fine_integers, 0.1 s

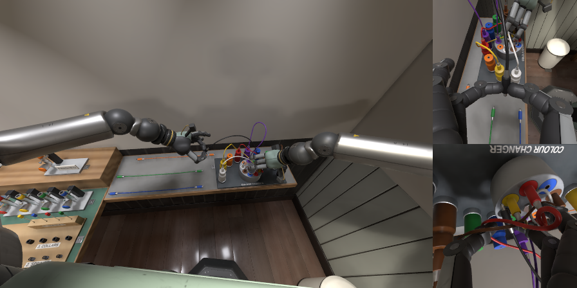R 578 -174 936, 43 34 -84, -32 92 21, 21, tips 0 -20 145, 23 57 147, 0 19 146, -23 46 147. L 523 83 1055, 21 -75 -63, -98 -19 -9, 4, tips 0 12 128, 23 -78 145, 0 -9 130, -23 -87 142. Base. Camera 135 7 1513, 69 6 -72, 8 -100 0
57838,-17355,93619,-3577,25889,3907,2105,0,-1985,14465,2303,5663,14660,0,1889,14614,-2303,4619,14663,52319,8252,105481,18729,-16051,9779,380,0,1231,12839,2303,-7759,14463,0,-920,13016,-2303,-8656,14163,0,0,0

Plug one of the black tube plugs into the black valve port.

57855,-17413,93568,-3599,25880,3882,2988,0,-2484,14465,2303,5462,14693,0,2289,14614,-2303,4694,14683,52337,8243,105479,18729,-16051,9778,0,0,-359,11880,2303,-7766,14457,0,1778,10618,-2303,-8852,13999,4,-1,-4
